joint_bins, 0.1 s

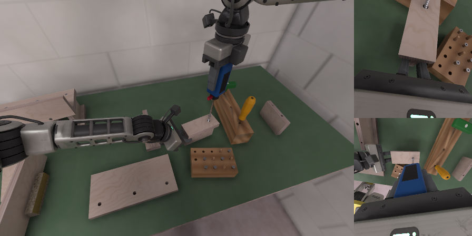R joints 115 27 -115 90 -67 78 16, 473 -113 272, 0 0 -100, 65 -76 0, 42. L joints 56 31 -92 100 -135 33 17, 432 -34 47, 31 -63 -71, -89 -45 0, 17. Torso joints 467. Base. Head 0 50. Camera 116 1 536, 64 0 -77, 1 -100 0

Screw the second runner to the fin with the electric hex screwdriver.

128 128 128 128 128 128 128 74 128 128 128 128 128 128 128 0 128 128 128 128 128 128
